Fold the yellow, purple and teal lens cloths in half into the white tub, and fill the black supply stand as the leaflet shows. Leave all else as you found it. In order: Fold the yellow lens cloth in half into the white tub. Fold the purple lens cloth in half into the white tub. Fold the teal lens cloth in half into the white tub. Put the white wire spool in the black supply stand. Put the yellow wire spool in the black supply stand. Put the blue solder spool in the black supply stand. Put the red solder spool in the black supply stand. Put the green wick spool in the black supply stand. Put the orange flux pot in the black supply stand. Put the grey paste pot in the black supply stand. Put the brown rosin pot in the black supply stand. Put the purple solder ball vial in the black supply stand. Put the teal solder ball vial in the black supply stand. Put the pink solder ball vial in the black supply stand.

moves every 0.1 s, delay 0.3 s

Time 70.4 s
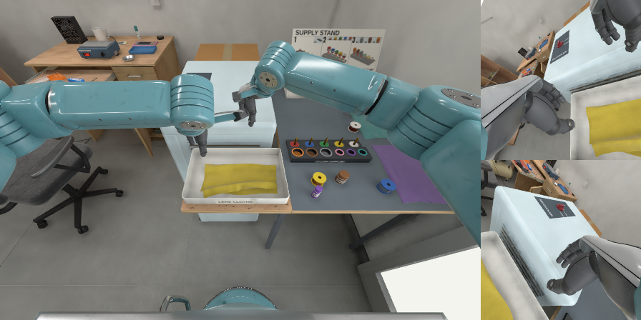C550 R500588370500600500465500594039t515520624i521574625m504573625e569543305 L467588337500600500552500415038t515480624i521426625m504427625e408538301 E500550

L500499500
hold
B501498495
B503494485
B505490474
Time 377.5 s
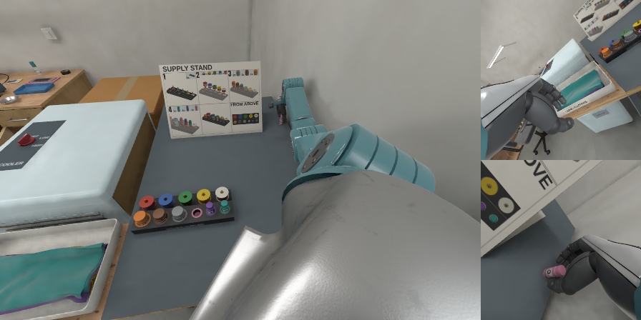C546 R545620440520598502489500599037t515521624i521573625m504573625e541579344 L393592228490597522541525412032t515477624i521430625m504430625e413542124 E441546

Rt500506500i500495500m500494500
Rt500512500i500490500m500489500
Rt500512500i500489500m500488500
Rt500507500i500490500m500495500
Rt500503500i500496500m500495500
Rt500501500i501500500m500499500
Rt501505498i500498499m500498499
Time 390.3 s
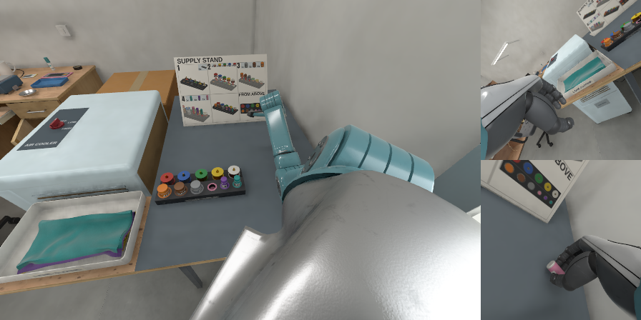C546 R537622413515599494545499589016t515532624i521562625m504563624e532599326 L393592228490597522541525412032t515477624i521430625m504430625e413542124 E441546

B489560500
B490556500
B491550501
B492542501
B493533500
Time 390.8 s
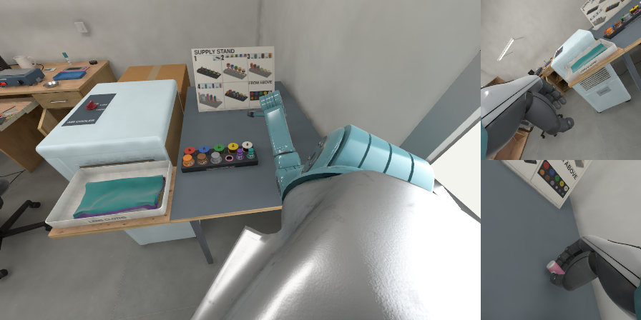C546 R537622413515599494545498589016t515532624i521562625m504563624e532599326 L393593228490597523541525412032t515477624i521430625m504430625e413542124 E441546

B495524500
Rt502507498i499494498 B498515500
hold
hold
hold
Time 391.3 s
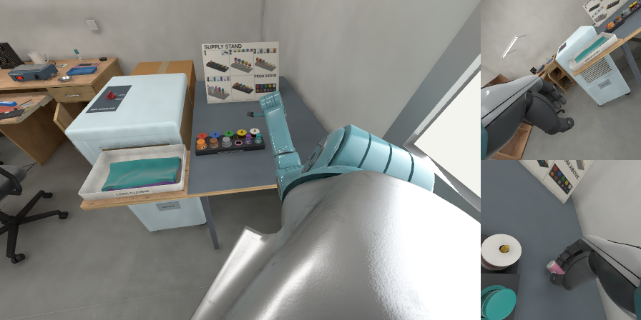C546 R537622413515599494545498589016t515532624i521562625m504563624e532599326 L393593228490597523541525412032t515477624i521430625m504430625e413542124 E441546

hold
hold
hold
hold
R502500499500497500500
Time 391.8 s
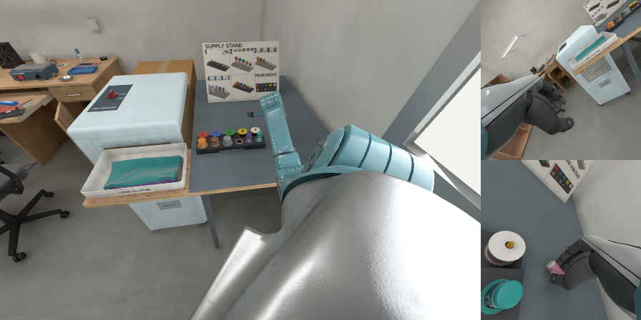C546 R537622413515599494545499589016t515531624i521562625m504562624e532599326 L393592228490597522541525412032t515477624i521430625m504430625e413542124 E441546

R503500497500494500500
R505500495500491500500
R506500495500489500500
R507500495500488500500
R507500494500487500500
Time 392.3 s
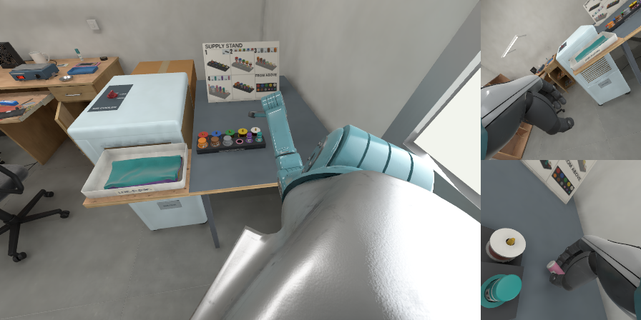C546 R538622412515599495540499592016t515531624i521562625m504562624e535600324 L393592228490597522541525412032t515477624i521430625m504430625e413542124 E441546

R507500493500487500500
R507500493500487500500
R508500493500488500500
R508500493500488500500
R508501493500487500500t500508498i500495499
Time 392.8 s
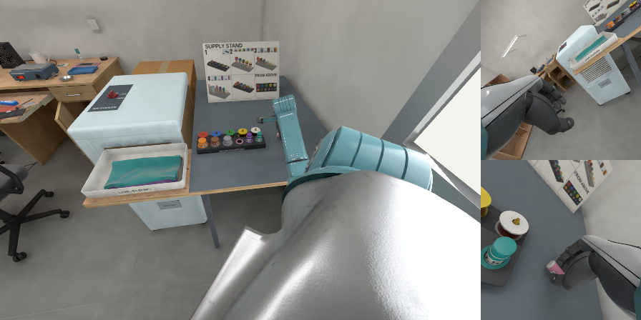C546 R541622409516599499518498598016t515531624i521562625m504562624e542602319 L393592228490597522541525412032t515477624i521430625m504430625e413542124 E441546

R508501493500487500500
R508500493500488500500
R508501492500488500500
R508503492500488500500
R508505493500489500500
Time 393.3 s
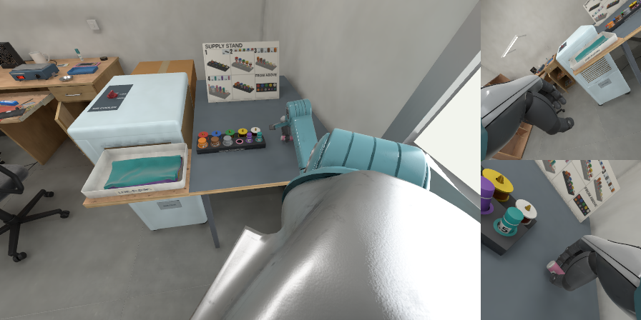C546 R545622405516599503494498600016t515531624i521562625m504562624e550603314 L393592228490597522541525412032t515477624i521430625m504430625e413542124 E441546

R505505495499493500500
R502505498499497501500
R501504500
R500504500500500500500
hold
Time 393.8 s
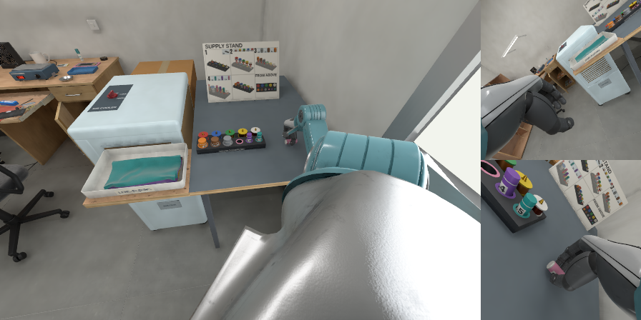C546 R549625402515599505476499597016t515531624i521562625m504562624e555603310 L393592228490597522541525412032t515477624i521430625m504430625e413542124 E441546

hold
Rt500506499i500496499
Rt500502500i500499500m500499500
Rt500499500i500501500m500501500
Ri500502500m500502500
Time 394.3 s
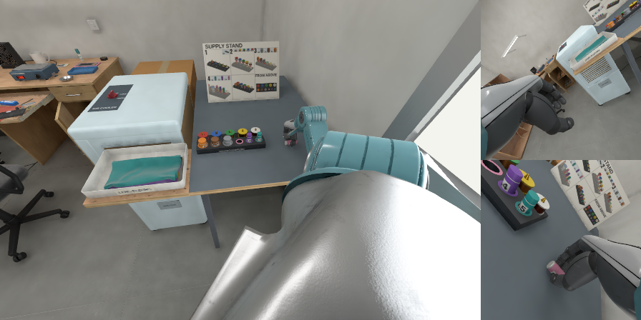C546 R549625402515599505476498597016t515531624i521562625m504562624e555603310 L393592228490597522541525412032t515477624i521430625m504430625e413542124 E441546

Rt500498500i500503500m500502500
R500501500t500498500i500503500m500503500
Rt500494500i500509500m500506500
Rt501495500i500510501
Rt501495500i501510501m500504501
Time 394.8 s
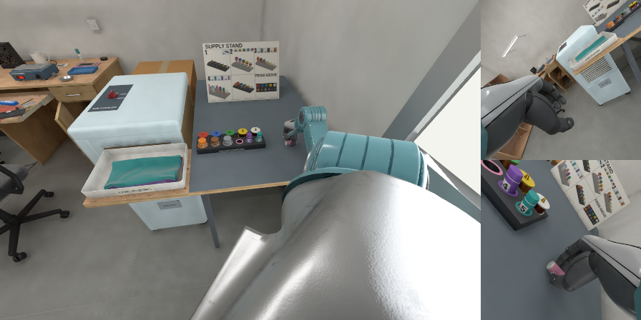C546 R549625402515599505476499597020t514529624i521563625m504564624e555603310 L393592228490597522541525412032t515477624i521430625m504430625e413542124 E441546

Rt501496500i501507500m500502501
Rt500499500i501506500
hold
hold
Rt500502500i500503500
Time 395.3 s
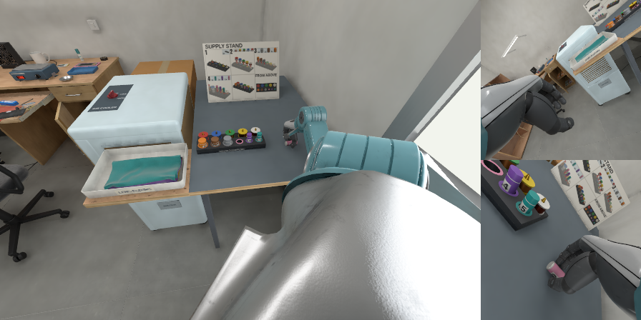C546 R549625402515599505476499597034t515522624i521573625m504570625e555603310 L393592228490597522541525412032t515477624i521430625m504430625e413542124 E441546

Rt500506499i500498500m500499499
Rt501510498i499495499m500497499
Rt501511498i499493499
Rt500496501i500497501m500501501
R501498500500500502500
R502496500500500504500m500503501
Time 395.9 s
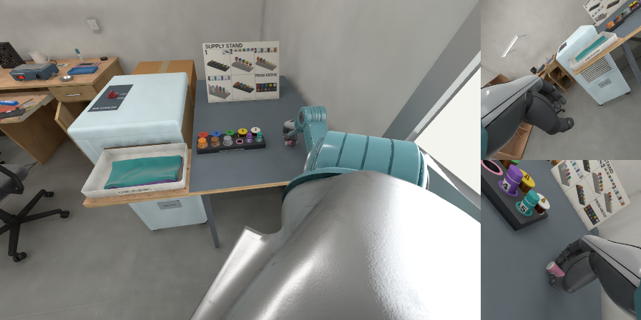C546 R549626402515599505476499597023t516531623i521570624m504568624e555603310 L393592228490597522541525412032t515477624i521430625m504430625e413542124 E441546

R504497500499500508500
R505497500498500512500
R506498500499500513500
R506499501499500513500
R505500501499500513500
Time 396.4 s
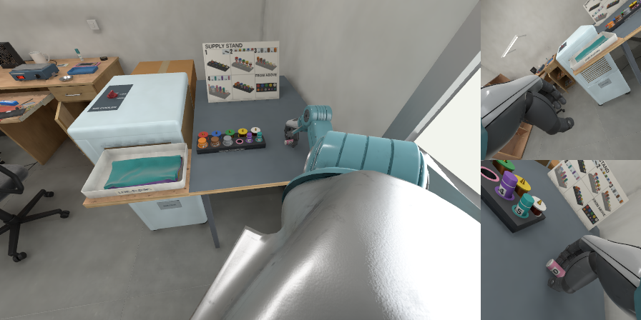C546 R550624402501600503477497597032t515523625i521570626m504571626e555602311 L393592228490597522541525412032t515477624i521430625m504430625e413542124 E441546

R505499501499500513500
R505500500499499513500
R505501500499499513500
R504502500500500509500
R503503500500500505500
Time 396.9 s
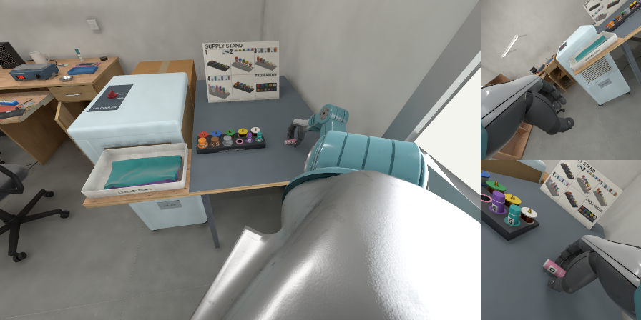C546 R552624402477597501477493597032t515523625i521570626m504571626e556601312 L393592228490597522541525412032t515477624i521430625m504430625e413542124 E441546

R501504500
R501502501500500501500
hold
R500501500
hold
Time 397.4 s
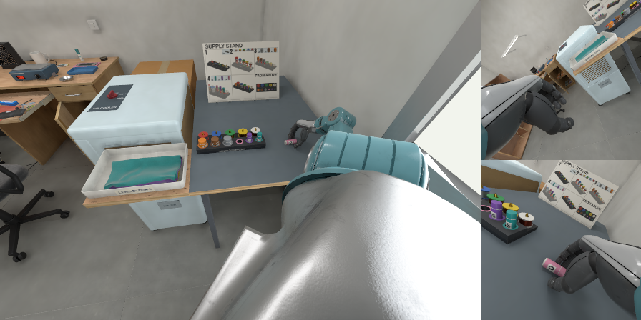C546 R553625402470595501477492597032t515523625i521570626m504571626e556601313 L393592228490597522541525412032t515477624i521430625m504430625e413542124 E441546

hold
Rt500507500i500493500m500494500
Rt500512500m500488500
Rt500509500i500493500
Rt500506499i500493499m500494499
Ri500496499m500498499
Rt500508497i500494498m500497498
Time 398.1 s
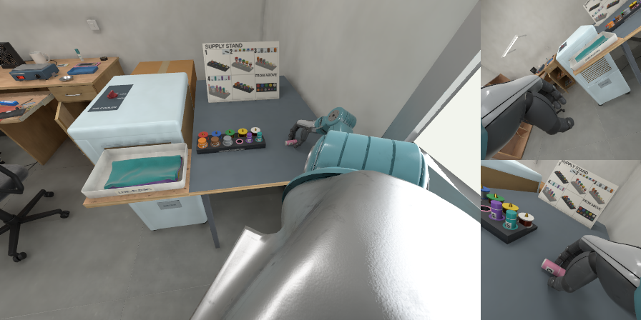C546 R553625402470595501477492597019t515530625i521565626m504564626e556601313 L393592228490597522541525412032t515477624i521430625m504430625e413542124 E441546

Rt501513496i499492497m500496498
Rt501514496
Rm501495498
hold
Ri500491497
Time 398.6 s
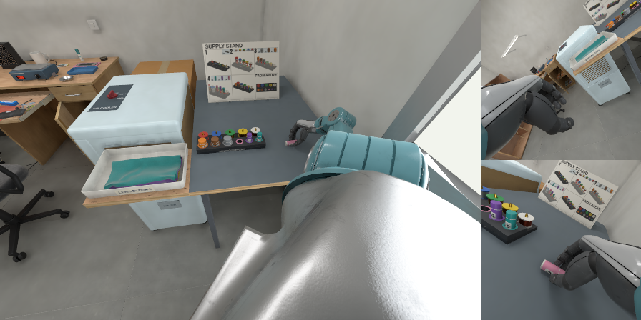C546 R553625402470595501477492597015t515532624i521562625m504562625e556601313 L393592228490597522541525412032t515477624i521430625m504430625e413542124 E441546

Rt501508498i500494499m500496499
Rt501509497i500493498
Rt501511497i499492498
Rt501512496i499491497m500495498
hold
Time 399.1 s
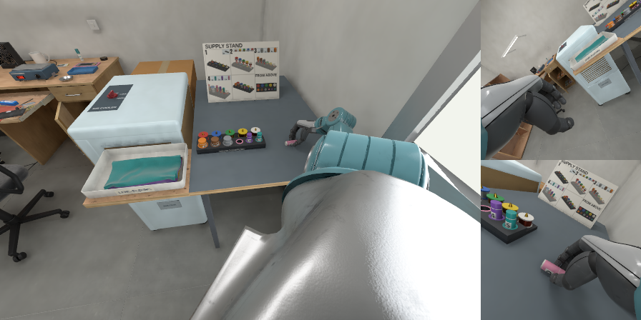C546 R553625402470595501477492597015t515532624i521562626m504562625e556601313 L393592228490597522541525412032t515477624i521430625m504430625e413542124 E441546

hold
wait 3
R500498500
R500496500
R500493499501500495500t501510498i500493498m500496499
R499492498503500489500t501508498i500494498m500497499
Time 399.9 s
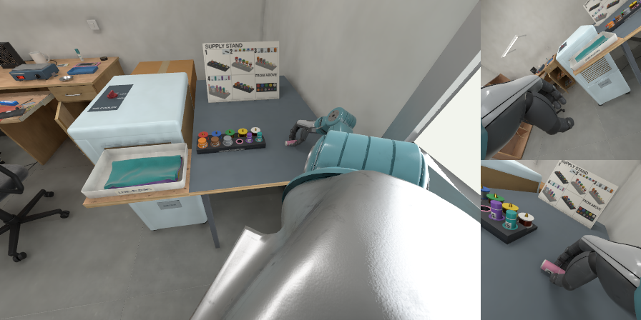C546 R553625402470595501477492597015t515532624i521562625m504562625e556601313 L393592228490597522541525412032t515477624i521430625m504430625e413542124 E441546

R498494497504500486500
R498496497503500485500
R498497498503500485500
R498497498504500485500t501510497
R498497497504500485500t501509498
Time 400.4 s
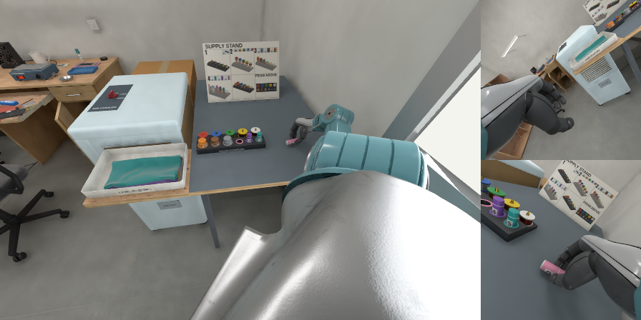C546 R553622401485599505476492597015t515532624i521562625m504562625e557602310 L393592228490597522541525412032t515477624i521430625m504430625e413542124 E441546

R498497496503500485500
R498497497503500486500
R497497497504500486500
R497498497504499485500
R497499497503500485500
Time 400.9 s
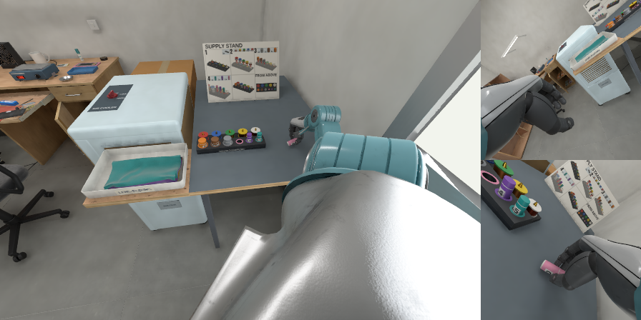C546 R553621400513598511474492596015t515532624i521562625m504562625e558603306 L393592228490597522541525412032t515477624i521430625m504430625e413542124 E441546

R497499497503500485500
R497500497504500485500
R497501497504500485500
R497501497504500485500
R497501496503500485500
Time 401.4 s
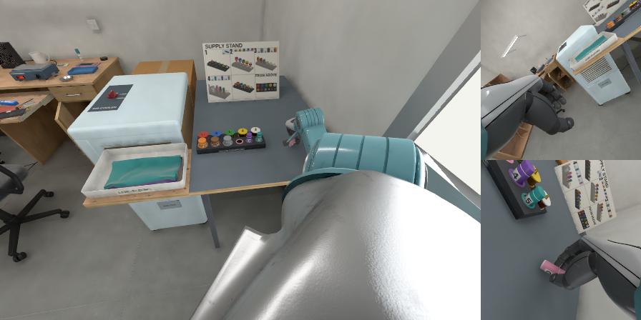C546 R553619398542589519472493596015t515532624i521562625m504562625e558604303 L393592228490597522541525412032t515477624i521430625m504430625e413542124 E441546

R496502497503500485500
R496502497503500485500
R496502497504500485500
R495502498504500485500
R495502498503500486500
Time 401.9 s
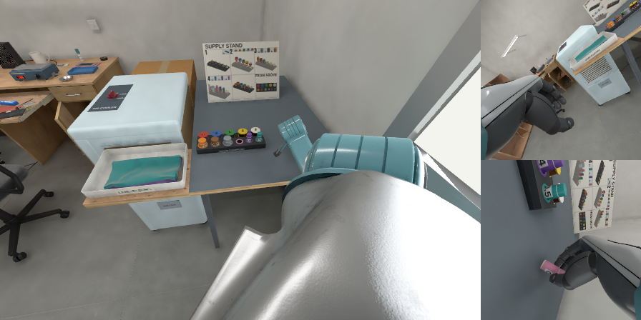C546 R552619397565572524470495595015t515532624i521562625m504562625e556605300 L393592228490597522541525412032t515477624i521430625m504430625e413542124 E441546

R496502499503500488500
R497502499503500490500
R497502499502499492500
R497502499501499494500
hold
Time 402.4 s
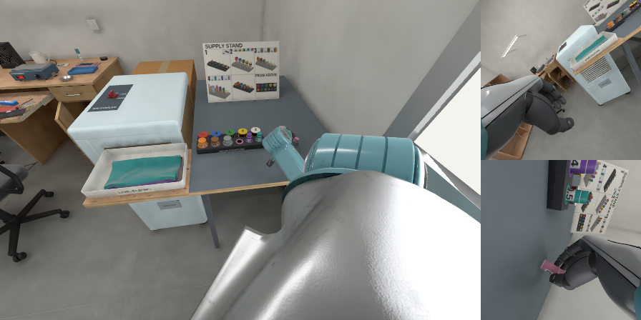C546 R550620396580553528469496595015t515532624i521562625m504562625e554607298 L393592228490597522541525412032t515477624i521430625m504430625e413542124 E441546

hold
hold
R499501500500500498500
R498502500500500495500
R498502500500500493500
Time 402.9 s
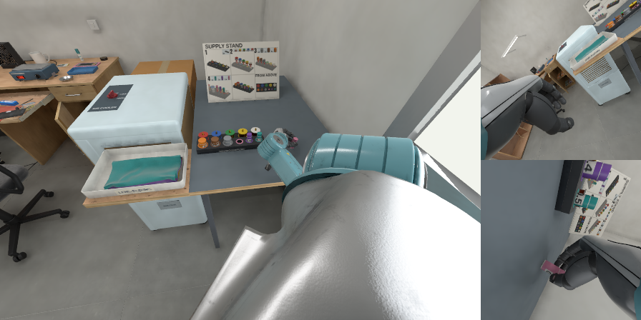C546 R549620396582548529468497595015t515532624i521562625m504562625e554607298 L393592228490597522541525412032t515477624i521430625m504430625e413542124 E441546

R498502500501500494500t501510497
R498502500501500495500t501509497m500498499
R498502500500501496500
R499502500500500497500
R500501500500500498500
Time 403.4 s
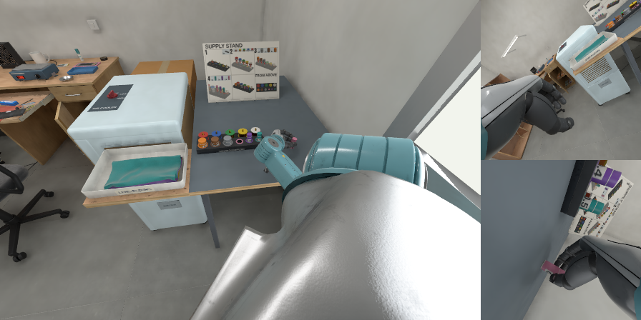C546 R548620396587539530468499595015t515532624i521562625m504562625e553607299 L393592228490597522541525412032t515477624i521430625m504430625e413542124 E441546

hold
Rt502511497i500493498m500496499
Rt501509498i500495499m500497499
Ri500494498
Rt501508498i500495499
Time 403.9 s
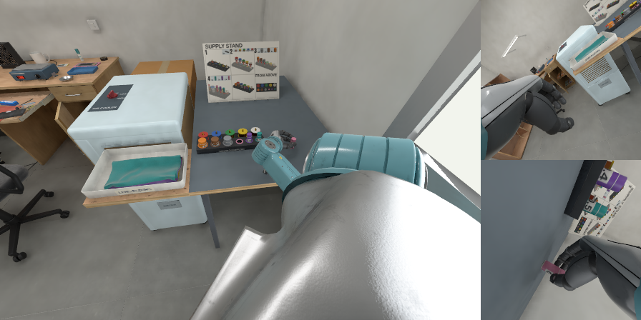C546 R548620396588537529468500595015t515532624i521562625m504562625e553607299 L393592228490597522541525412032t515477624i521430625m504430625e413542124 E441546

Rt500503499i500498499m500499499
Rt500499500i500501500m500501500
Ri500501500m500501500
Rt500498500i500502500m500502500
Rt500498500i500503500m500503500
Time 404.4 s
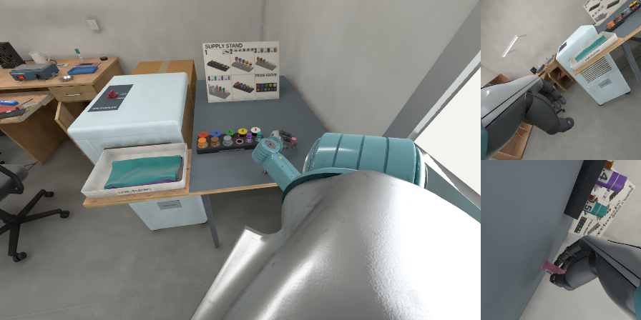C546 R548620396588537529468500595017t515531624i522562625m504563625e553607299 L393592228490597522541525412032t515477624i521430625m504430625e413542124 E441546

Rt500494500i500506500m500506500
Rt500490500i500510500m500510500
R500500500
hold
hold
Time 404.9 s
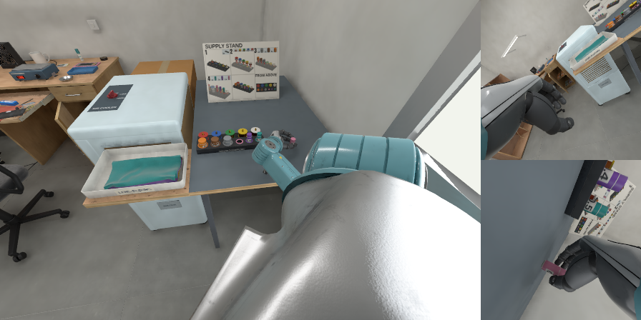C546 R548621396588537529468500595029t515525624i522569626m503569625e553607299 L393592228490597522541525412032t515477624i521430625m504430625e413542124 E441546

Rm501500500
hold
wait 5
R500499500499500503500
R501499500498500507500
R502498500496500511500
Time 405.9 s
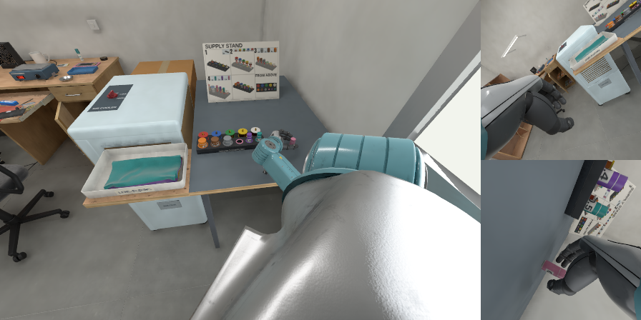C546 R548621396588537529468500595040t515519624i522574626m504574625e553607299 L393592228490597522541525412032t515477624i521430625m504430625e413542124 E441546

R502497500495500515500
R501496501495500516500
R501496501495500516500
R502497500495500516500
R503497500495500516500
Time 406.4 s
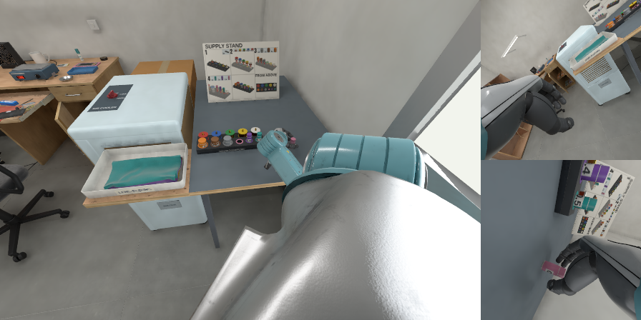C546 R549620396578557526468500595040t515519624i522574625m504574625e553607300 L393592228490597522541525412032t515477624i521430625m504430625e413542124 E441546

R502497500495500517500
R502498501494500516500
R503498501494500516500
R504498500495500516500
R503498500495500516500
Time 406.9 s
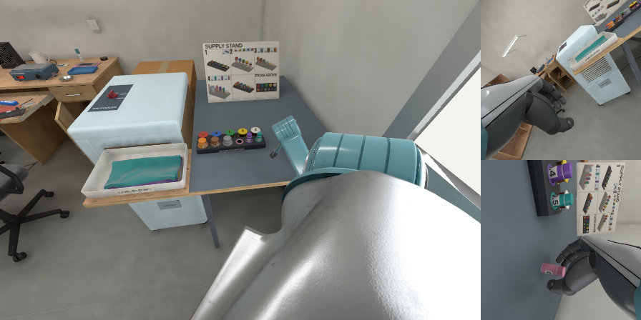C546 R549620396555581518468500595040t515519624i522574625m504574625e554606302 L393592228490597522541525412032t515477624i521430625m504430625e413542124 E441546

R503498500495500516500
R503498501495500516500
R503499501494500516500
R503499501494500516500
R503500501495500516500
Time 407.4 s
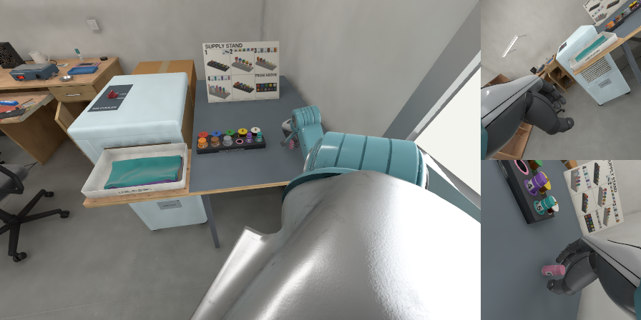C546 R549619396528595510468500595040t515519624i522574625m504574625e554605305 L393592228490597522541525412032t515477624i521430625m504430625e413542124 E441546

R502501500496501514500
R501501500496501511500
R501501501497500508500
R501501501498500505500
R501501500499500503500
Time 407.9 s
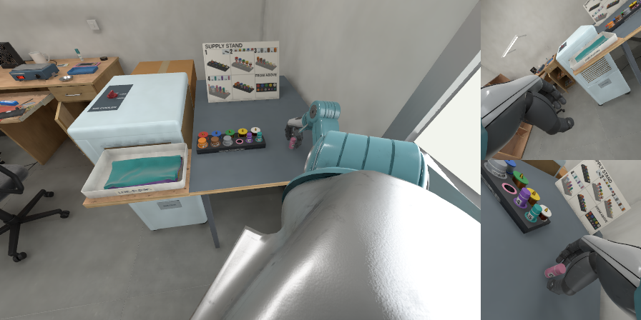C546 R550619396504600501468500595040t515519624i522574626m504574625e554603309 L393592228490597522541525412032t515477624i521430625m504430625e413542124 E441546

hold
hold
R500500501t501503500i500497500m500497500
Rt501508500i500491500m500492500
R500500501t500512500i500488500m500488500
Rt500511500i500487500m500488500
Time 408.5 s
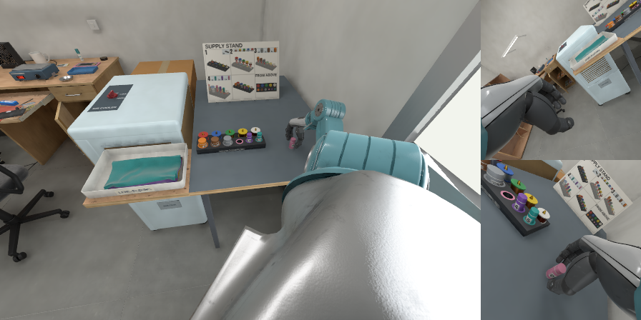C546 R550620396500600500468500595039t515520624i522574625m504574625e554603310 L393592228490597522541525412032t515477624i521430625m504430625e413542124 E441546

Rt500510500i499494500m500495500
Rt500503500i499494500m500495500
Rt500500499i499497499m500499499
Rt501504498i500494498m500498499
R500501500t501509497i500493497m500498499
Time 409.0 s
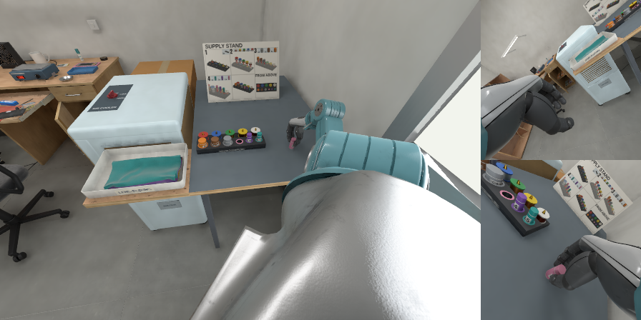C546 R550620396500600500468500595015t515532625i521562626m504561626e554603311 L393592228490597522541525412032t515477624i521430625m504430625e413542124 E441546

Rt501510497
Rt501510497i499493498m500497499
hold
hold
Rt501509498
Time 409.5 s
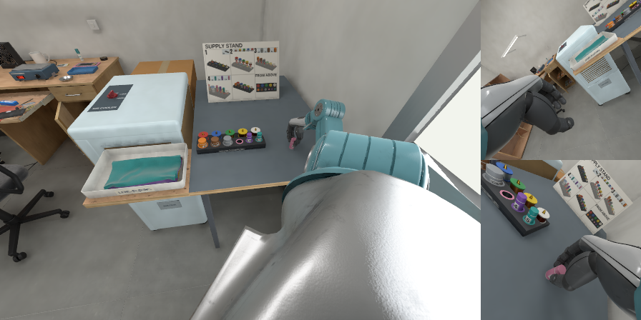C546 R550620396500600500468500595013t515532624i521560625m504560625e554603311 L393592228490597522541525412032t515477624i521430625m504430625e413542124 E441546

hold
Rt501507498i500493498m500498499
Rt501506498i500494498
hold
Rt501506499m500499500
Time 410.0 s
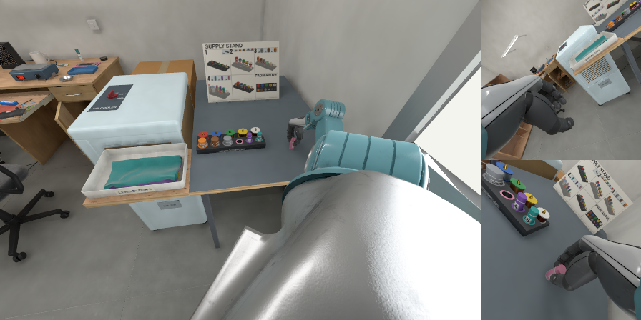C546 R550620396500600500468500595013t515532624i521560626m504560625e554603311 L393592228490597522541525412032t515477624i521430625m504430625e413542124 E441546

hold
hold
R500498500
R500497500
R500495500
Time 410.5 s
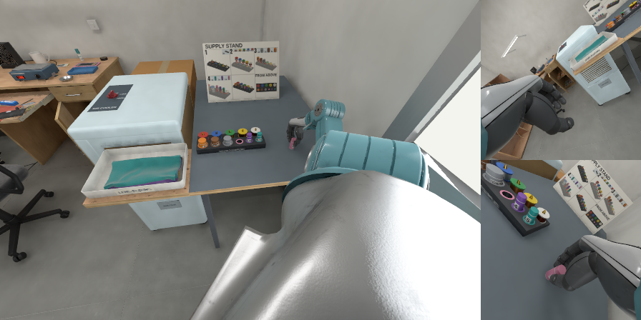C546 R550620396500600500468500595014t515531624i521559625m504560625e554603311 L393592228490597522541525412032t515477624i521430625m504430625e413542124 E441546

R500494500t501508498
R500494501m500498499
R499493500
R493488497
R486484495
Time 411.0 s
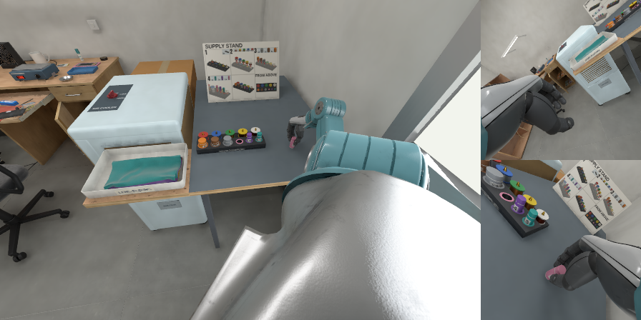C546 R550618396500600500468500595014t515531624i521560625m504560625e555602312 L393592228490597522541525412032t515477624i521430625m504430625e413542124 E441546

R478486493
R474491492
R471496492t501509497i500494498
R471497493t501510497i500493498
R471498493
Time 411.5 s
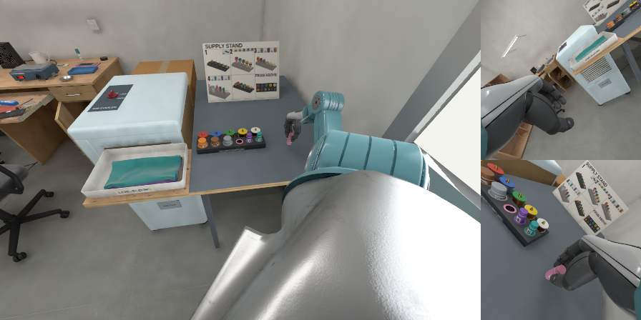C546 R543611394500600500468500595013t515531624i521560625m504559625e552603312 L393592228490597522541525412032t515477624i521430625m504430625e413542124 E441546

R470499493500499500500
R470499494
R470499494
R470499495500499501500
R470500495e484503502
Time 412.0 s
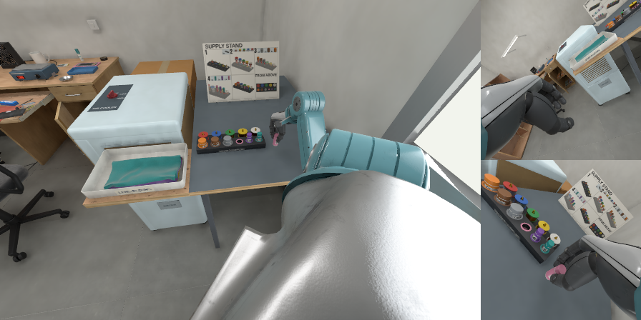C546 R527610390500600500468500595013t514532624i522560626m504560625e547605312 L393592228490597522541525412032t515477624i521430625m504430625e413542124 E441546

R470499498500499500500e484502504
R470499501500498500500e485500506
R471499504
R472500508
R473500512500499500500
